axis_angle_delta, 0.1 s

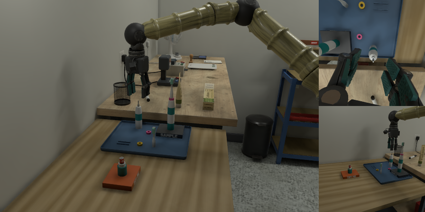R 795 -463 174, -3 -5 -100, 87 -50 0, 55. Camera 793 611 514, -8 -93 -35, -100 8 1

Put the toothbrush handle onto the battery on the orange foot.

position: 0.1 -0.7 -1.4; rotation: 0.87 -0.46 -0.17 2.9
